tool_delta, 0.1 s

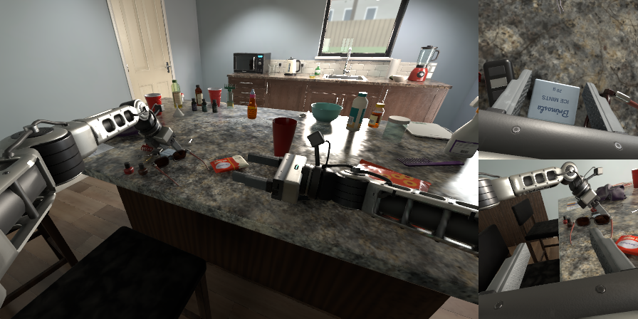R 16 230 377, -92 0 40, 40 0 92, 77. L -252 334 675, 25 83 50, 89 0 -45, 66. Camera 358, 0 49 87, 100 0 0

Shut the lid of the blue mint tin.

R500500500 L500500501500500500505
